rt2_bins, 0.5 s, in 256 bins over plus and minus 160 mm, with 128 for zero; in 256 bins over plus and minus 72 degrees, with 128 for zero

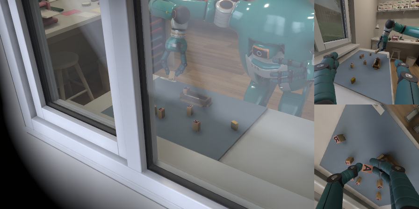R 489 -262 876, 25 -4 -97, -68 70 -20, 17, tips 0 -18 146, 12 15 146, -12 18 147. L 481 167 989, 33 -94 -7, -95 -32 -2, 126, tips 0 75 145, 12 -74 147, -12 -74 147. Camera 1596 551 1521, -67 -55 -50, -61 79 -5

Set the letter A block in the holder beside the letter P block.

0 126 152 128 154 141 73 248 128 128 127 128 128 128 128 128 128 128 128 128 128 128 128 0 128 128 128 128 128 128 128 128 128
